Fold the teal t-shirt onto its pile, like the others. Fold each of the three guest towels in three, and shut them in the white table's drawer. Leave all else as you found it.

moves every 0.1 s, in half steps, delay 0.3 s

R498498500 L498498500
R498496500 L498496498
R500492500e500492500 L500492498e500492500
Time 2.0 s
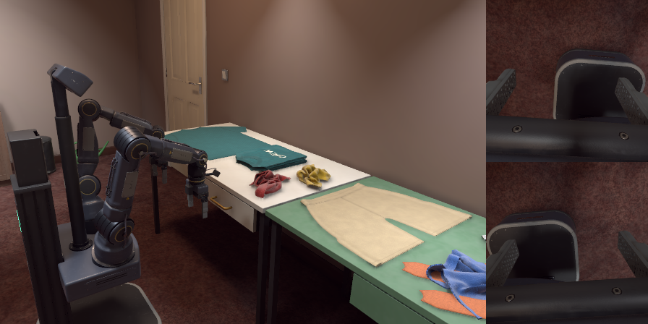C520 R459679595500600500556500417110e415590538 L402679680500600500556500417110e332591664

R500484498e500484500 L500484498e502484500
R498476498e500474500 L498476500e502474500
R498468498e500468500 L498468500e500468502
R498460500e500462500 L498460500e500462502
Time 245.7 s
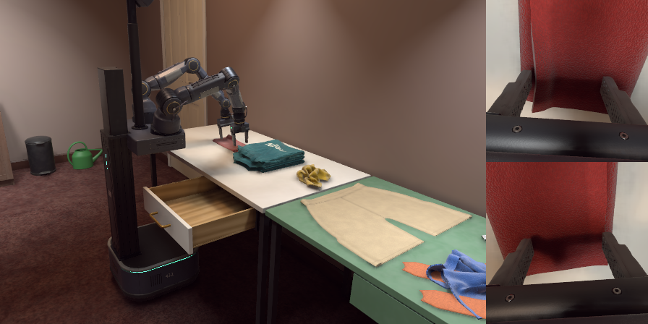C520 R501670811507600505585491551076e483562749 L479671850507600505415509447076e424555832

R498490500502526502500 L498490500500474500500
R498490498500528502496 L498490500500472500500
R498490498500528502500 L496490500498472500500
R498490498500530502500 L496490500498470500495
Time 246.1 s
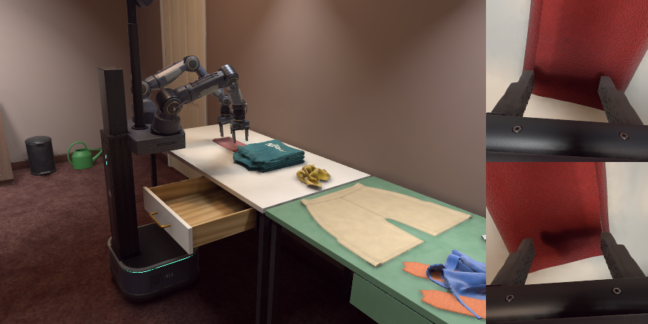C520 R501667811507600505593492537073e482559749 L479667850506600505425508434071e423552829

R498492498500530502500 L496490500498470500500
R498492496500530502495 L498492500498470500500
R498492496500532502500 L496492500498470500500
R498492496500532502500 L496492498498468500495
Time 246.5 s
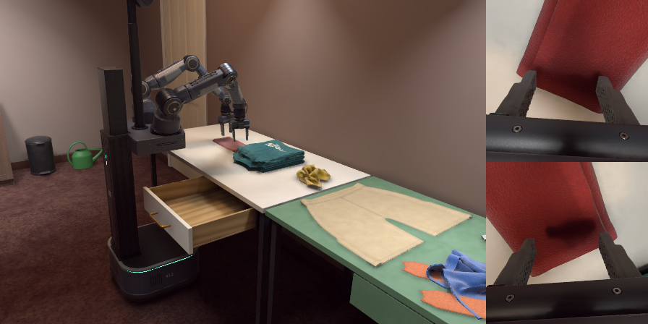C520 R501665811506600503599494515069e481557750 L478665850505600505442507419066e424551827

R498492496500532500500 L496492500498468500500
R498494498500532502495 L496494502498468500500
R498494496500532502500 L494494502498468500500
R498494496500530502500 L494494500500468500495
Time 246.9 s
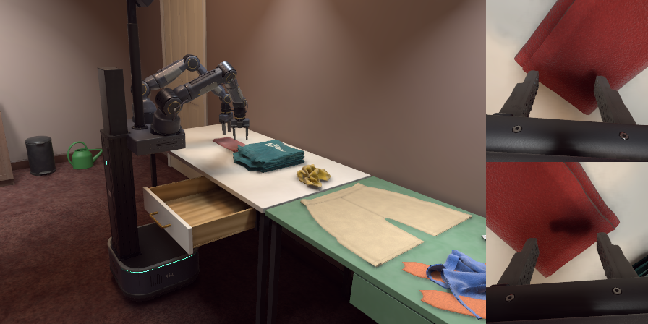C520 R501664810505600502599495490064e479555751 L478664850504600504463505407061e424550825

R496494496500530502500 L494494498498468500500
R496496496500532502495e500500500 L494496500498468500500
R498496494502532502500 L492496502498470500500
R498496494502532502500 L494496500498470500496
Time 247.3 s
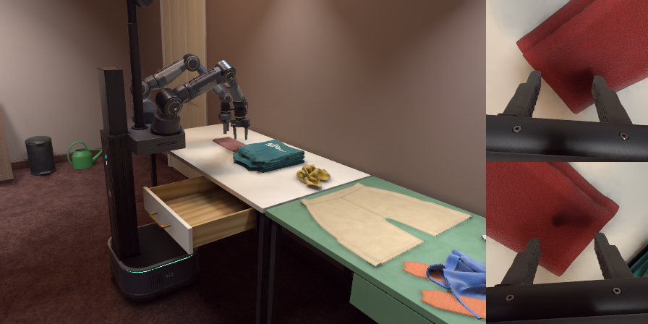C520 R501663809504600501594497467059e478554752 L477663850503600504487504401056e425549823

R496496494500530502500 L494496500498470500500
R494496496500528502496 L492498500498470500497
R496498494500528500500 L492498500498472500500e506504488
R496498492500528500500 L492498500500474500500
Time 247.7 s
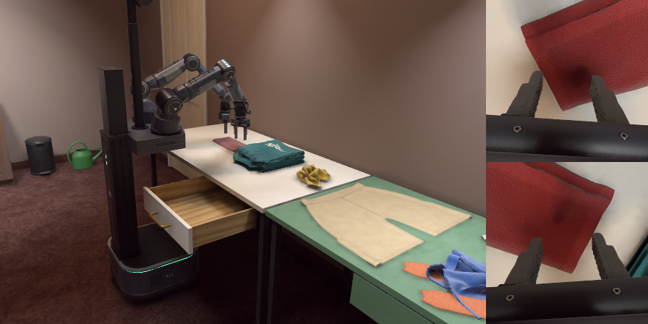C520 R501662808503600501585498447054e478553751 L476662851502600503508503400052e425549823

R494498494500528502500 L492498498500474500500
R496498494500526502496 L492498500498474500497
R496498494500524502500 L492498500498476500500
R496498494500522502500 L492498500498476500500
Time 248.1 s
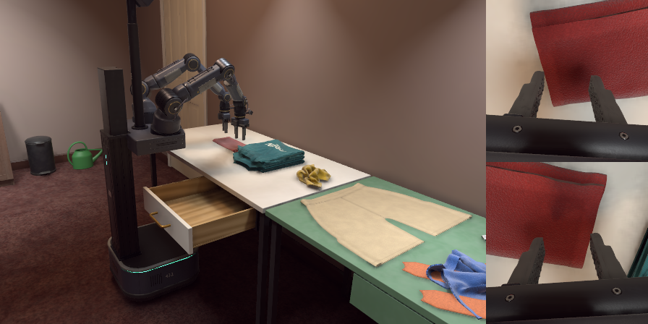C520 R500662807502600500572499430050e477551752 L475662851501600502529502404049e426549820

R496498494500520500500 L492498498498478500500
R496498494500518500500 L492498500500482500500
R496498496500512500500 L494498500500490500500
L498498498500496500497
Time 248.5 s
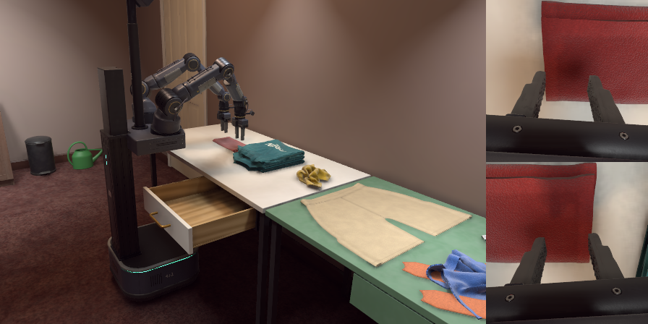C520 R500662806500600500556500417046e476550753 L473662851501600501548500412046e426549819

L498498500500500500497
hold
L498500500500500500500
hold
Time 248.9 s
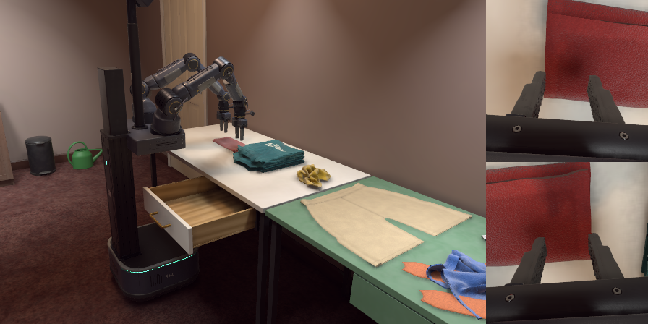C520 R499662806500600500552500415046e475550753 L473662851500600501552501415046e426549819

hold
hold
R500520500 L502520498500500500504
R502542502500502500504 L504540498500502500507
R504552502500502502500 L506550498498502500500
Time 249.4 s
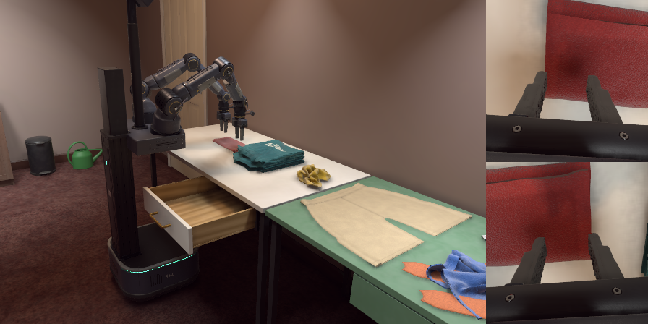C520 R499662806500600500552500415046e475550753 L473662851500600501552501415043e426549819

R504546502 L506546498
R502528500 L502528500
hold
R498498498
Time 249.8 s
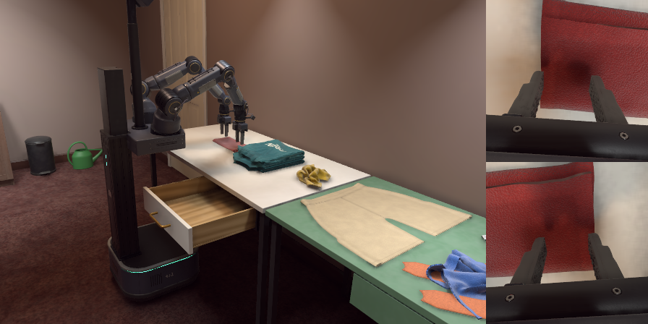C520 R500671806499600500551500414046e478557756 L474671851500600500551500414050e429557821

hold
hold
hold
R498502500 L498504498
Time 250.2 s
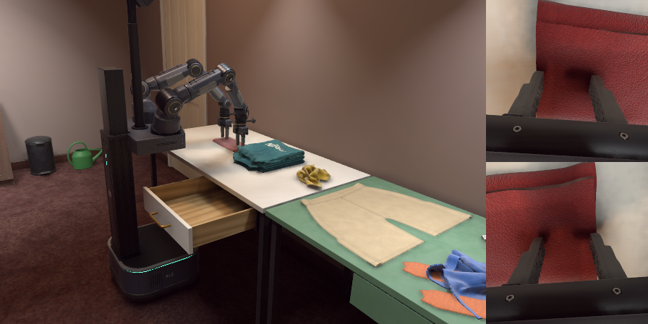C520 R501673806499600500551500414050e478558756 L475673851500600500551500414050e429557821

R498510500 L498512498
R498516500500502498500 L498518500
R498518500 L498518500500502500500
R498514500 L498516500
R498512498 L498512500
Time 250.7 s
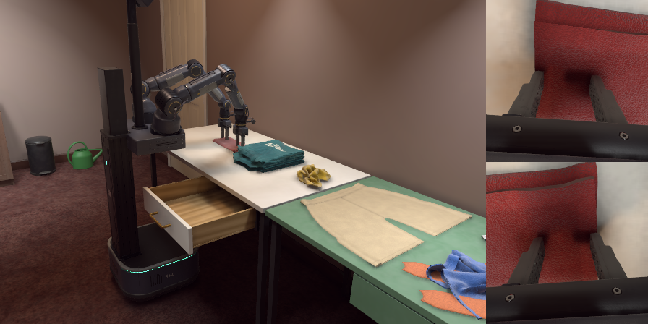C520 R501675806500600500551500414050e478559756 L474675851500600500551500414050e430558821

R498508498 L498508500
L498506500
R498504498
hold
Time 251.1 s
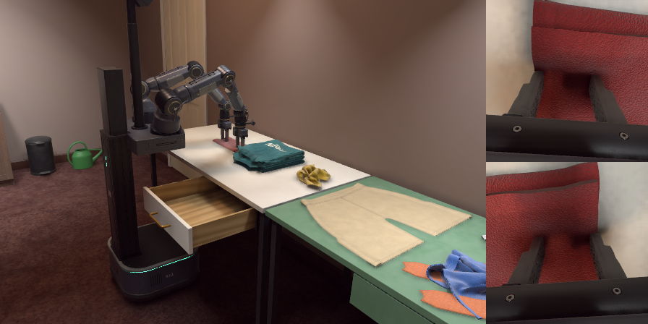C520 R501677806501600500551500414049e478561758 L475677851500600500551500414050e430560822

R498506498
L498504500
R498504500500500500492 L498504498500500500492
R496504502 L500504496
R494506504500500500490 L500504494502500500490
R494504504 L502504492
R494504502500500500490 L502506492500500500490
R494504504 L500506494500500500490
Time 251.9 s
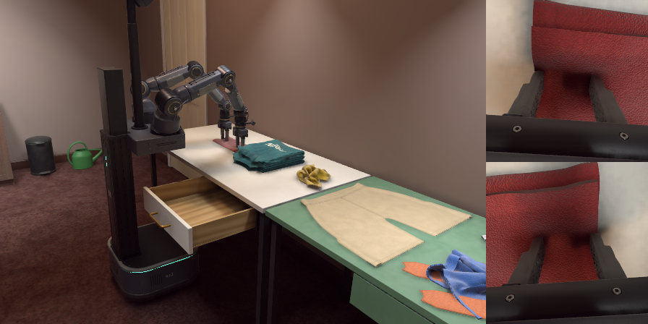C520 R500677807500600500551500414042e478561758 L475677851500600500551500414050e430560821

R494506502498500500490 L500504494500500500490
R494506504 L498504494500500500490
R496504502498500500490 L498506494500500500490
R494506502 L500506494500498502490
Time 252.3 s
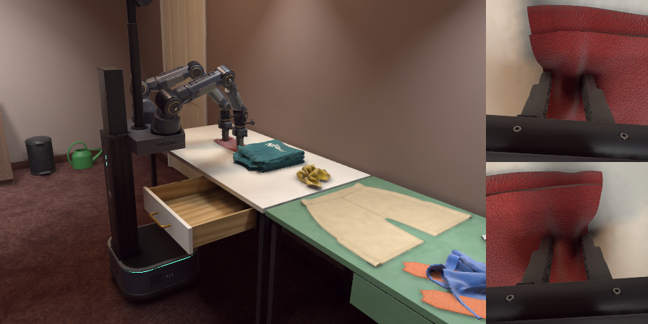C520 R500677808500600501551500414031e478561758 L476677849500600500551500414032e431560820

R496506500500500500492 L500506494500498502490
R494504500 L498506494500500500492
R494506500500500500493 L500504494500500500492
R494506502498500500493 L500504492500500500493
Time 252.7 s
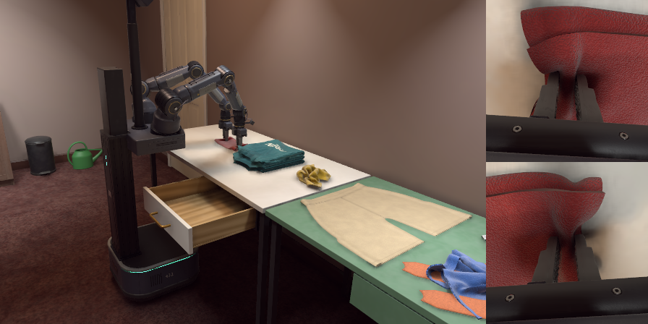C520 R499677810501600500551500414014e477561760 L476677848500600500551500414015e431561819

R494506502498500502493 L500506492500500500493
R494504502 L500506494500500500494
hold
hold
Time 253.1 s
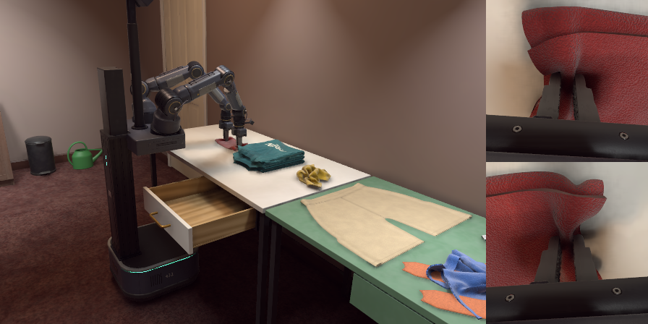C520 R499677810501600500551500414013e477561760 L477677847500600501551500414013e431561819

L498504496498500500500
hold
hold
hold
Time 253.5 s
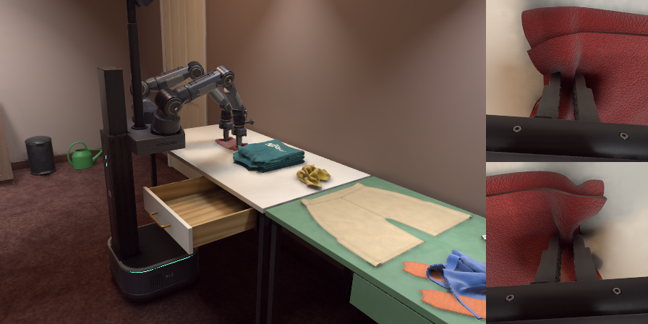C520 R498677810500600500551500414013e477561760 L477677847500600501551501414013e431561819

hold
R496488498 L498488496
R496468498 L498468496
R496454498 L496454496
R494446498 L494448496
R490442494 L490442494
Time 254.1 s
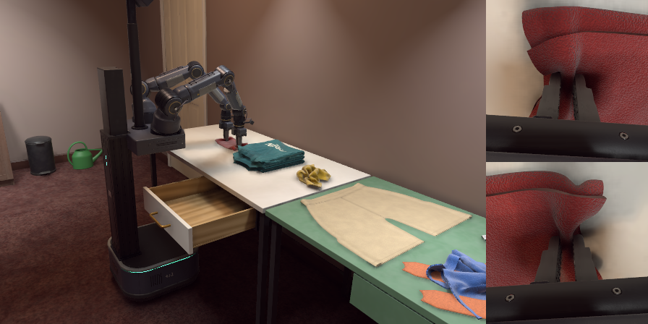C520 R498675810500600500551500414012e476559759 L477675847500600500551500414013e430558818

R486442488500498500500 L484440488500498500500
R482440482500496500500 L476440482
R476442480 L472444479500498500500
R474446478500498500500 L470448479500496500500
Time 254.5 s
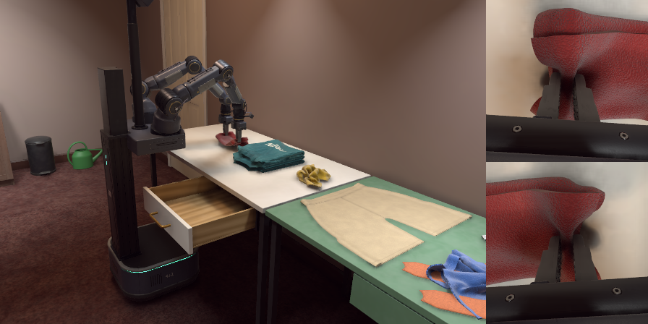C520 R497664809500600500551500414012e474550756 L476663846500600500551500414013e426548816

R474452478500496500500 L468452477
R472460479 L468458475500496502500
R470468479498496500500 L466466475500494502500
R472472479498494500500 L466472475
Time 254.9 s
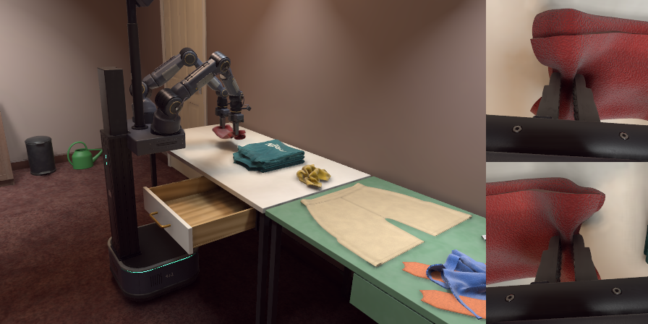C520 R492651805500600501553500415012e470539749 L470652841501600500553500415013e419537812

R474478478 L468478477500496500500
R484488486 L480488486
hold
hold
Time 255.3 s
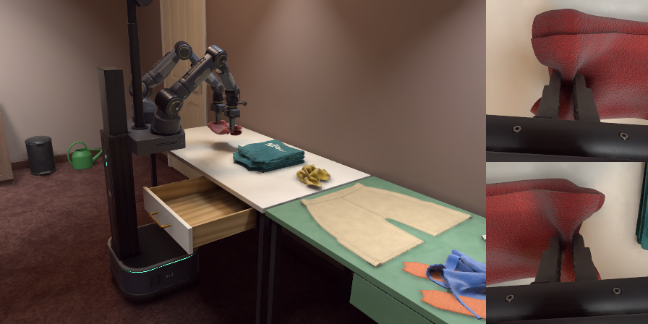C520 R486645801500600500556500417012e466533745 L463644836500600500555500417013e413530809

hold
L498498498
hold
hold
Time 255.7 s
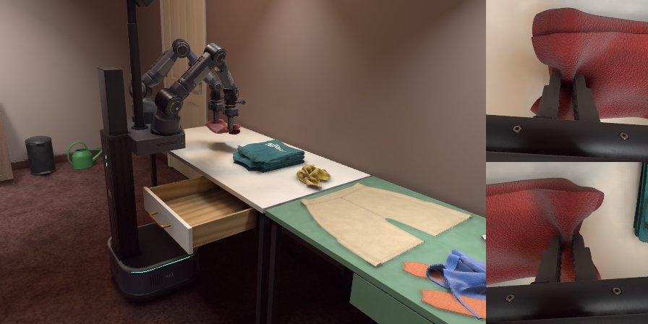C520 R485644800500600500556500417012e466532745 L461644835500600500556500417013e413529808

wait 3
B499499500
B497496500
R498498498502498500500 B493490500
B488484500
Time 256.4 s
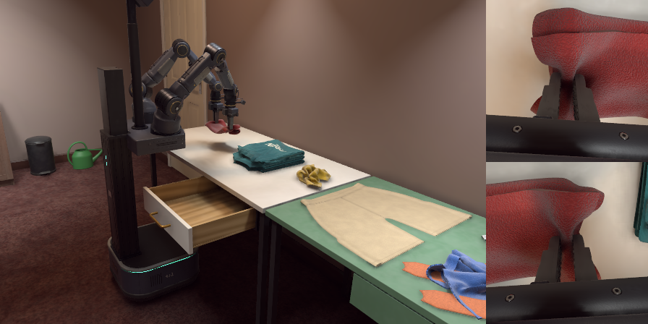C520 R485644800500600500556500417012e466532745 L461644835500600500556500417013e413529808

B483479500
R498498496500500500500 B480474500
B477469500
B474465500
